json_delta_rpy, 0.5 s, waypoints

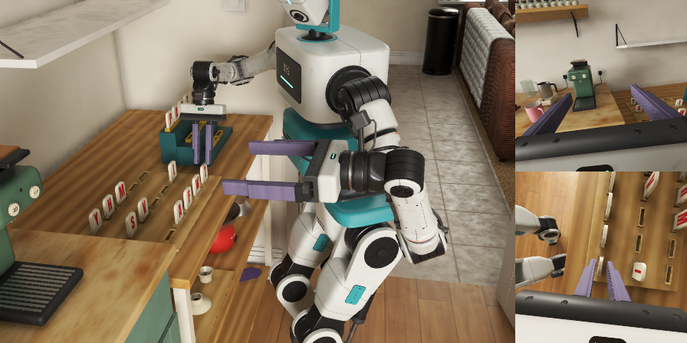R 353 -190 83, 13 27 -95, 90 -44 0, 24. L 363 452 366, 85 -52 -7, -52 -85 5, 128. Base. Camera 529 1238 760, -21 -87 -45, -97 25 -3

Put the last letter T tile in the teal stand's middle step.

{"right": {"position": {"x": 0.1, "y": 0.1, "z": -30.8}, "rotation": {"roll": 0.4, "pitch": 0.3, "yaw": 0.1}}, "left": {"position": {"x": 0.1, "y": 0.0, "z": 0.0}}}
